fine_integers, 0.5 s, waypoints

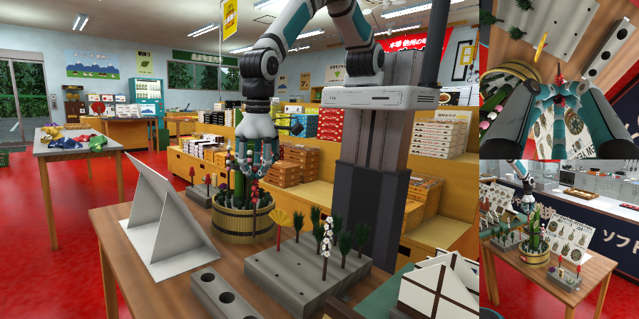R 673 95 1017, -2 -3 -100, 89 -45 -1, 12, tips 0 -14 144, 13 -4 145, 9 11 145, -8 12 145, -13 -4 145. Base. Camera 1084 580 1190, -58 -78 -22, -80 59 2
67264,9509,101693,26649,16336,-584,1202,0,-1360,14446,1294,-447,14479,858,1122,14461,-832,1162,14455,-1331,-405,14481,0,0,0

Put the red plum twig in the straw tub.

64523,-995,107667,26412,15679,-3432,0,0,270,13325,-1204,444,12581,-712,-1014,12614,621,-886,12702,1110,381,12648,4,-17,1
